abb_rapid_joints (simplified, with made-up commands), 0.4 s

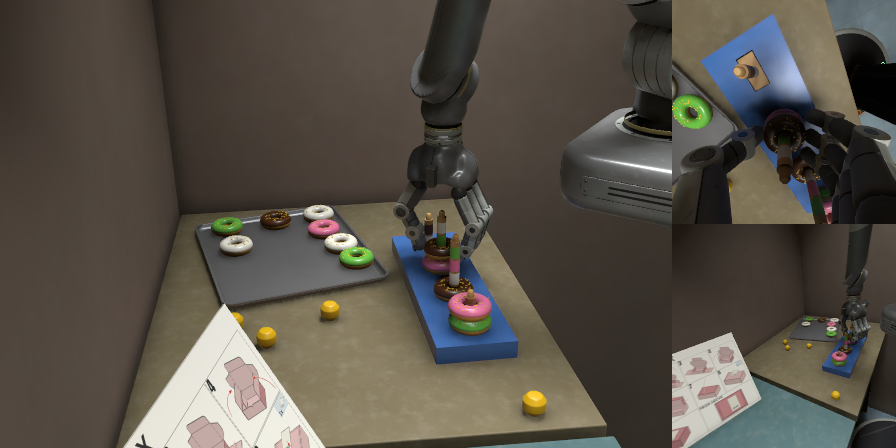R joints -57 31 -37 142 -119 -25 -34, 362 123 78, 0 0 -100, -98 -21 0, 53, tips 0 -39 176, 30 36 178, 0 38 179, -30 35 178. Torso joints 809. Camera -207 1144 629, 56 -72 -40, -80 -60 -3
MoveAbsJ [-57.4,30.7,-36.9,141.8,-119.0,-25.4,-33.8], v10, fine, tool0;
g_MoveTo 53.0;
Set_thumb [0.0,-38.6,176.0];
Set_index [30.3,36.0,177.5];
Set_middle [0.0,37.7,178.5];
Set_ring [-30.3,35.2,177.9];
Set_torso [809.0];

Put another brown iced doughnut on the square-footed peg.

MoveAbsJ [-56.6,30.9,-36.0,141.7,-118.2,-24.9,-34.8], v10, fine, tool0;
g_MoveTo 56.2;
Set_thumb [0.0,-40.6,176.1];
Set_index [30.3,38.5,177.5];
Set_middle [0.0,39.9,178.6];
Set_ring [-30.3,37.7,177.9];
